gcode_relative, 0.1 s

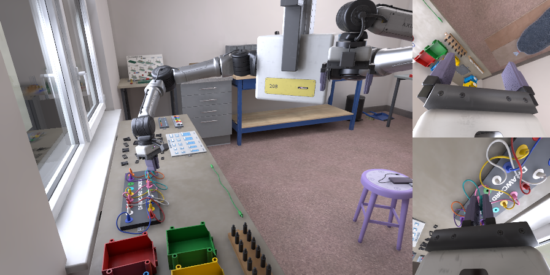R 520 -421 134, 1 14 -99, 100 2 1, 10. L 430 221 482, 0 0 -100, 0 100 0, 94. Base. Camera 1225 250 634, -80 -47 -37, -49 87 -4

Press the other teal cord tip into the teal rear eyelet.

T1 G91 G1 X6.9 Y-18.0 Z-0.1 A-4.3 B-0.4 C0.2 S0.0
